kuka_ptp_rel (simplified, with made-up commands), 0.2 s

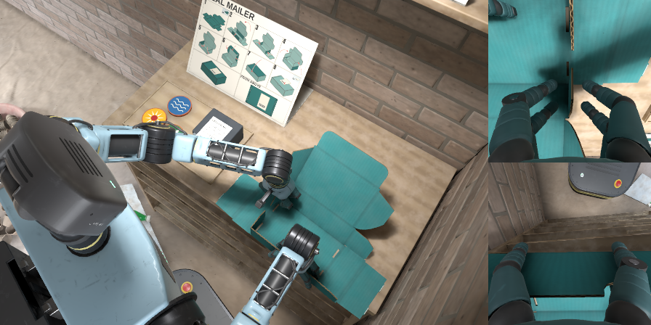R joints 2 4 -18 95 4 -95 -83, 402 -152 814, 2 0 -100, -20 98 0, 112, tips 19 -66 131, 19 67 131, -19 66 131, -19 -66 131. L joints 41 7 -61 73 31 -87 -26, 493 21 867, 14 2 -99, -20 98 0, 34, tips 18 25 131, 19 -25 131, -19 -25 131, -19 25 131. Torso joints 814. Base. Camera 117 -311 1989, 28 38 -88, 79 -61 -1

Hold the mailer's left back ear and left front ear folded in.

L: PTP_REL {A1 -0.57, A2 0.33, A3 -0.22, A4 0.97, A5 -0.26, A6 -0.16, A7 0.53}
L: GRIP(35.2)
